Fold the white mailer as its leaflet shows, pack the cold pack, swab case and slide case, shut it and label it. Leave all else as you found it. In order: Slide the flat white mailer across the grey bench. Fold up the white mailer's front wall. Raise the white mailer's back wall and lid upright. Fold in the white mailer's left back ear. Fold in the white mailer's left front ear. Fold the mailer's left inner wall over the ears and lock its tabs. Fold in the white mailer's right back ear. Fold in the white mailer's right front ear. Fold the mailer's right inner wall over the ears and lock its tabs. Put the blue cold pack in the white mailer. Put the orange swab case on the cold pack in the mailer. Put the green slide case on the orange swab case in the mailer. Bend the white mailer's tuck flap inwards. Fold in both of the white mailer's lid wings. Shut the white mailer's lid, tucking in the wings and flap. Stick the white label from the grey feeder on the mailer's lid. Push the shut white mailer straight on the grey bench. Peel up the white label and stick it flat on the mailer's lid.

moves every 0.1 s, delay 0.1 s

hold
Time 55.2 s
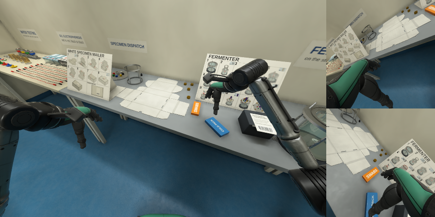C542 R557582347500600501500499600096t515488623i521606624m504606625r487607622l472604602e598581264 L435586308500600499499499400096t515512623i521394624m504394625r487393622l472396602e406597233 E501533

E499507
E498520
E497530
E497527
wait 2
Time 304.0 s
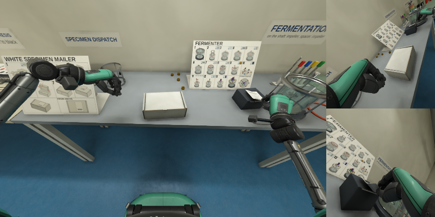C548 R628594348532558575522418553000t515541623i520551625m504552625r488548621l472550609e598596215 L453578338523596514438526426000t513460624i522451625m504447625r488449622l473447609e386569247 E500540

R496478491e514488490
R497474493i500492497m501496498l500499500e516486492
R497469494e518483495
R496468495e518482496
R492467496e516483499
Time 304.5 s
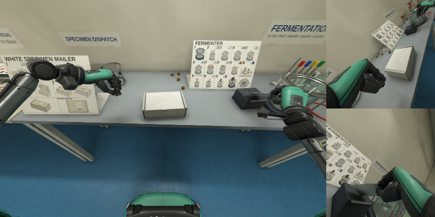C548 R626581344532558575523418553000t515540623i521551625m504552625r488547621l472549609e607588211 L453578338523596514438526426000t513460624i522451625m504447625r488449622l473447609e386569247 E500540

R479472498500499498500e510491503 Lt501495499
R465480500500499496500e504499507
R455489503500499495500e497506512
R450496504500499495500e492511515
R447499504500499495500e489514518
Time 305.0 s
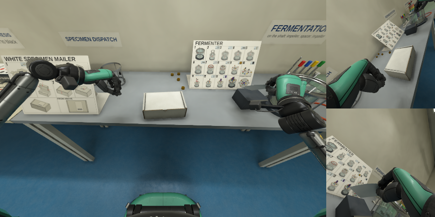C548 R609568343534556575517417554000t515540623i521551625m505552625r488547621l472549609e611585213 L453578338523596515438526426000t513459624i522451625m504447625r488449622l473447609e386569247 E500540

R446500504500499494500e488515521 Lt501496498
R447500505500499494500e486515523
R447501505500499495500e482515524
R446500505500498495500e479515525
R447500504500498495500e476516525
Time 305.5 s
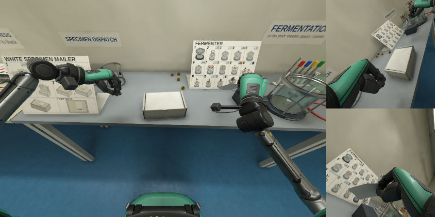C547 R581568345539552576508416553000t515540623i521551625m505552625r488547621l472549609e603594225 L453578338523596515438526426000t513459623i522451625m504447625r488449622l473447609e386569247 E500540

R447501504500499495500e473516525 Li500498500
R447500504500499495500
R447500505500498494500
R447500504500498494500
R447501504500499495500e467507522
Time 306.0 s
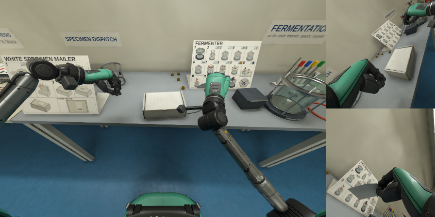C548 R552568347543547577498415553000t515540623i521551625m505552625r488547621l472549609e587601238 L453578338523596514438526426000t513459623i522451625m504447625r488449622l473447609e386569247 E500540

R447501504500499495500
R447500504500498495500
R448500504500498495500e471497524
R449500504500499495500e482489534
R453500504500499495500e484487533
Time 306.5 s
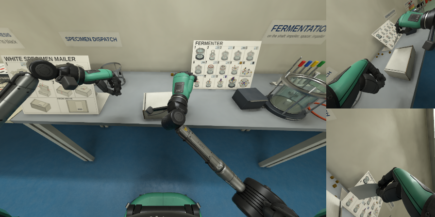C548 R523568349547543577489416553000t515540623i521551625m505552625r488547621l472549609e568603250 L453578338523596515438526426000t513459623i522451625m504447625r488449622l473447609e386569247 E500540

R463500503500499496500e481491521
R472500502499499498500e482496510
R485500501
R495500500500499500500
hold
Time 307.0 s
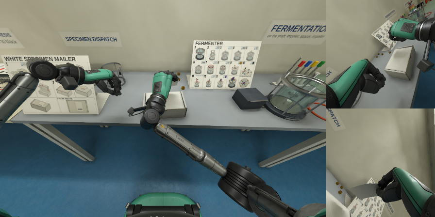C548 R508568350548541578484417553000t515540623i521551625m505552625r488547621l472549609e559599261 L453578338523596514438526426000t513459623i522451625m504447625r488449622l473447609e387569247 E500540

hold
R501499500
hold
R499505499501498500500 L504500503500501500500
R496514497503495502500 L513501508500504501500t501497499
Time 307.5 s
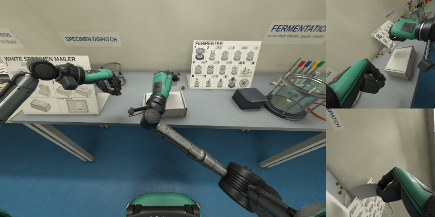C548 R508568350548541578484417553000t515540623i521551625m505552625r488547621l472549609e559599261 L453578338523596514438526426000t513459623i522451625m504447625r488449622l473447609e386569247 E500540

R495521497504495503500 L523503514500507503500
R496524498503495502500 L531504521500509504500
R497521499502497501500 L536505525500511504500
R499516499 L539505526501512504500
R500512499 L539504525501511504500
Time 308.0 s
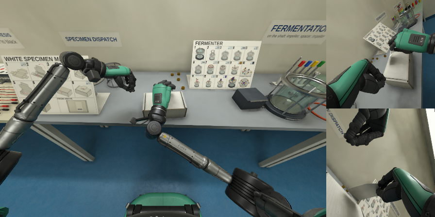C548 R505579349540538584483413547000t515540623i521551625m505552625r488547621l472549609e564601257 L468580348520597510425522437000t513460624i522451625m504447625r488449622l473447609e397572262 E500540

R500509499 L536504524501510504500
R500508498501500500500 L530504520501509503500
R500510495503500500500 L522503515501507502500
R501512492504500500500 L518503510501504501500
R501513490505500500500 L519505505
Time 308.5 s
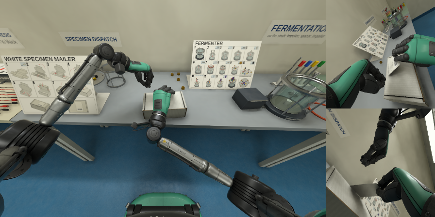C548 R505585348540535585483412545000t515540623i521551625m505552625r488547621l472549609e564602255 L483583359515598508414517451000t513460624i522451625m504447625r488449622l473447609e414570278 E500540

R500514490505500501500 L523507503500500500500t501496499
R501514492504500501500 L526508504
R501515494503500500500 L528509504
R501513495503500500500 L529510504
R500509496503500500500t502510497i499493498m500495498 L527510504
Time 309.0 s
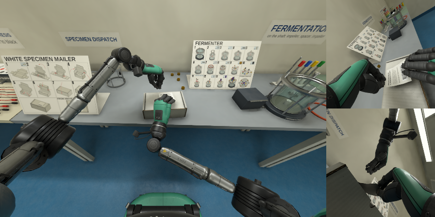C548 R505592344540529587484409538000t515540623i521551625m505552625r488547621l472549609e567603252 L497587361515599508414517452000t513459624i522451625m504447625r488449622l473447609e422570283 E500540

L523511504
R500501499500500500500 L516513503
L509515501
Rt502512496i499492497m500495498 L504515500
R500499500 L500513500
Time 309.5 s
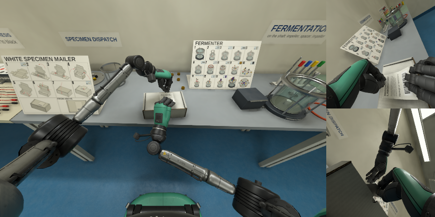C548 R505594343539527588484408536000t515540624i521551626m504551625r488547621l472549609e567603251 L506594363515599508414517452000t513459624i522451625m504447625r488449622l473447609e430572284 E500540

L499512500
L500510500
L500507500
hold
hold
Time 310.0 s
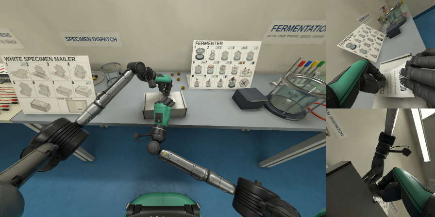C548 R505594343539527588484408536000t515540624i520551626m504550625r488547621l472549609e567603251 L506600363515598508414517452000t513459624i522451625m504447625r488449622l473447609e430574283 E500540

hold
hold
hold
L500502500
L500504500
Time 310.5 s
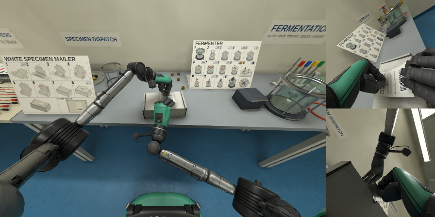C548 R505594343539527588484408536000t515540624i520551626m504550625r488547621l472549609e567603251 L506600363515598508414517452000t513459624i522451625m504447625r488449622l473447609e430574283 E500540

L500505500
L500506500t501490497i500502499m500501499
L500506500t503476489i499510495m500506497
L501507500t505464478i498517490m501509495
L501506500t506465478i498516490m501509495
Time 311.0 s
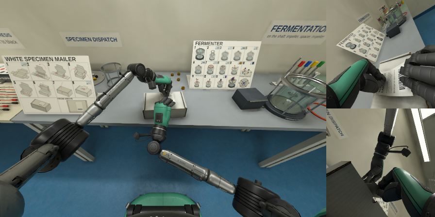C547 R506594343539527588484408536000t516540624i520551626m504550625r488547621l472549609e567603252 L506601363515598509414518452000t513454622i523453625m504448624r488449622l473447609e430575283 E500540

Li498515490
Lt508470481
Li501516492
Lt508470482i500516492
hold
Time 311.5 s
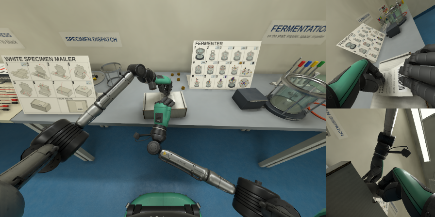C547 R506594343539527588484408536000t516540624i520551626m504550625r488547621l472549609e567603251 L506602363515598509414518452000t511450620i519453623m504447624r488449622l473447609e430575283 E500540

Rt501509497i500494497m500498498 Li500517491
Rt500503499i500498499m500499499 L500505500t507473483i500515492m501509496
Rt500499500i500501500m500501500r500501500l500501500 L500506500t505481489i500511495m500506498
Rt500498500i500501500m500501500r500502500l500502500 Lt504488493i502506498m500504499
Rt500498500i500502500m500502500r500503500l500503500 Lt503496497i504502500m500502500
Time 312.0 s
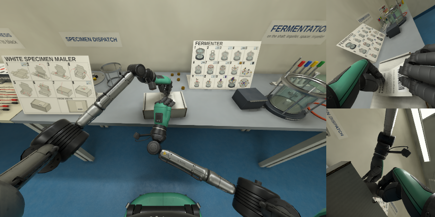C547 R506594343539527588484408536000t516538624i520552626m504551625r488548620l472549609e567603252 L506601363516598509414518452000t510450620i518453624m503446624r488449622l473447609e430575283 E500540

Rt500498500i500503500m500503500r500503500l500503500 Lt502505501i504497502m500499502
Rt499494500i500507500m500508500r500507500l499507500 L500507500t501505501m500498502
Rt499487500i500512500m500513501r500511500l499515500 Li501495502
Rt499484500i500512500m500512501r500515501 Lt501503500
Rt498486499l500509500
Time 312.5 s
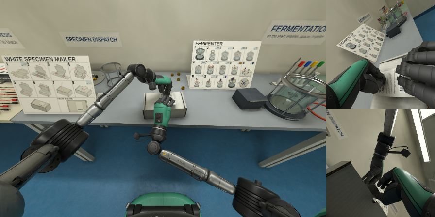C547 R505594343539527588484408536018t516529624i520562625m504562625r488558620l471562609e567603252 L506601363516598509414518452000t512454621i523452625m503447624r488449622l473447609e430575283 E500540

Rt498491499m500503500r500507501l501506500
Rt497494499 Lt500502501
R500501499i501500500
R499502496t496495500
R497503492t496496501
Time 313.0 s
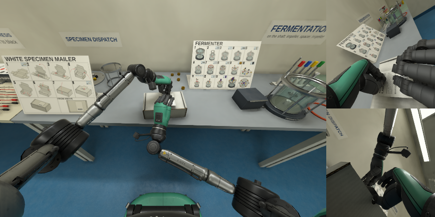C547 R505594343539527588484408536030t517522623i521567625m504567625r488568622l472570609e567603252 L507601363516598509414518452000t512455621i523451625m503447624r488449622l473447609e430575283 E500540

R495503488t495496501
R493502484e500502496
R491497481
R493493481498500500500 Li500499500
R501490487494499503500t498500500 Lt502486495i499507498m500502500
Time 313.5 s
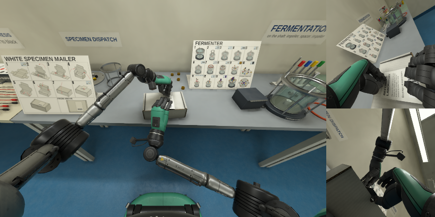C547 R502593336539527588484408536033t513519624i521567625m504567625r488568622l473570609e566604250 L507601363516598509414518452000t512455621i524450626m503447625r488449622l473447609e430575283 E500540

R512490496490498507500t502505500 Lt505473486i497516492m501506497
R521492502487497509500t503507500 Lt506467481i496520490m501509495
R524494505485497509500 Li498520489
R525494507485496510500 Lm502511495
R525494507485496510500
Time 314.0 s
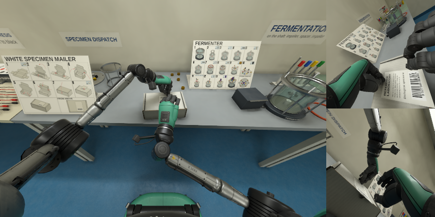C547 R509590335532548582492415553027t515525624i521567625m504567625r488568622l473570609e572604245 L507601363516598509414518452000t510449619i519453624m502445625r488449622l473447609e430575283 E500540

R525495506485497510500e518495498 Lt508472483
R525495506485497510500 Lt507478487i500514493m502509496
R526495507485497510500 L499507500t505485492i501509496m502507497
R525495507485497510500 Lt504493496i502505499m501505499
R522496509484496509500 Lt502502500i502500501m501502500
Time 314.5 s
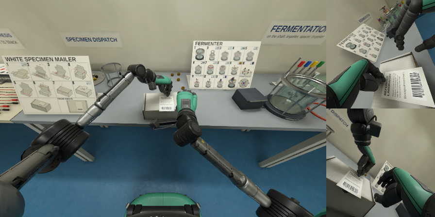C547 R524588338513576564503435576026t515526624i521567625m504567625r488568622l472570609e581602244 L506602363516598509414518452000t513448620i523454624m503445625r488449622l473447609e430575283 E500540

R517497511484495508500 Lt500507502i499495502m500501501
R508499514484495505500 Lt500505501
R500502517483494502500 L499508499t500504501i500498501
R495503520483493501500
R493503520483493501500
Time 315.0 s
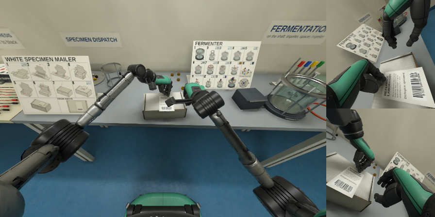C547 R529588344500592538500462592026t515526624i521567625m504567625r488568622l472570609e583599252 L507602364516598510414519452000t512452620i523452625m503446625r488449622l473447609e430575283 E500540

R493504520483493501500 Li501498501
R493504520483492501500e489485531
R494503520484493502500e490483529
R495504518486494501500
R495509512490495501500 L499507499m500500501
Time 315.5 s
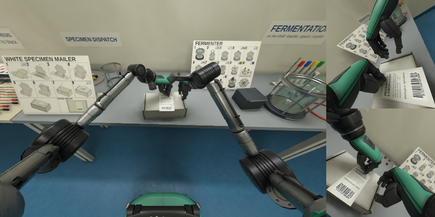C547 R525590353496599510488490599026t515526624i521567625m504567625r488568622l472570609e576591269 L507601363516598510414519452000t512452620i523452625m503446625r488449622l473447609e430575283 E500540

R497514507494497501500
R499515504497499500500 L499508499
R500513501 Lt500504501
R500508500
L499507499
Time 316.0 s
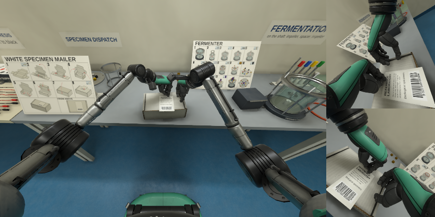C547 R524597356495600498483501599026t515526624i521567625m504567625r488568622l472570609e573589272 L507601363516598510414519452000t512452620i523452625m503446625r488449622l473447609e430575283 E500540

Lt500503501
L499508499i501497501
hold
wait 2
R501500501
hold
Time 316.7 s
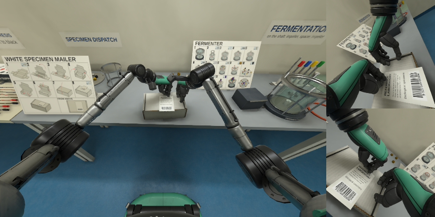C547 R524597356495600499483500599026t515526624i521567625m504567625r488568622l472570609e573590271 L507601363516598510414519452000t512453620i524451625m503446625r488449622l473447609e430575283 E500540

R500500501 Li500499500
hold
hold
L499507499
R500502501 L499506499m501501500
R500503500 L499505499
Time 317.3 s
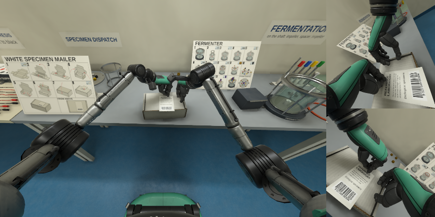C547 R524597356495600499483500599026t515526624i521567625m504567625r488568622l472570609e573590271 L507601363516598510414519452000t512454620i523452625m503446625r488449622l473447609e430575283 E500540

R500504500
R500503500
R500503499 L499504499
R500503499 L499504500m500502500
R500504499 L500504502
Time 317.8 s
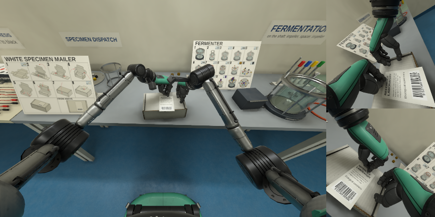C547 R524598356495600499483500599026t515526624i521567625m504567625r488568622l472570609e574590271 L506601363516598509414518452000t511454620i523452625m504445625r488449622l473447609e430575283 E500540

L500504499
L499504492
L500505486
L500505483
Rm501500501 L501504482
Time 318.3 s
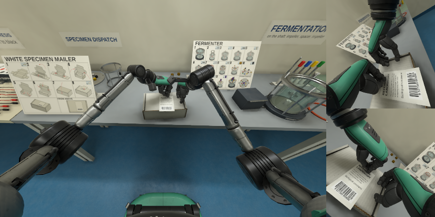C547 R524598356495600500483500599026t515526624i521567625m504567625r488568622l472570609e574590270 L507601362516598509414518452000t511455621i523453625m503446625r488449622l473447609e429576281 E500540

L502504482
Ri499503501m500503502 L502504482
Ri499504501m500504502 L502505482
Rm500505502r499501500 L502505482
Ri500505501m500506502 L502504481
